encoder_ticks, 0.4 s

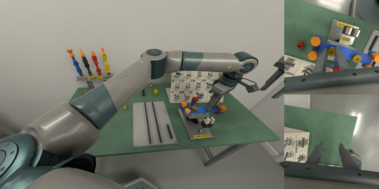R joints 99 33 -84 48 88 -103 -106, 773 -396 241, 0 0 -100, -86 -51 0, 50. L joints 95 -6 -90 67 -85 91 -52, 628 -152 153, 0 0 -100, -82 57 0, 27. Torso joints 697. Base. Head 26 42. Camera 132 34 579, 67 33 -67, 44 -90 0
3176,2424,1097,2593,3048,873,845,50,3134,1980,1023,2808,1081,3086,1454,27,697,0,0,2048,2343,2526

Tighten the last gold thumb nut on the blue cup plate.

3176,2424,1097,2592,3048,873,844,50,3125,1981,1038,2806,1068,3098,777,22,697,0,0,2048,2343,2526
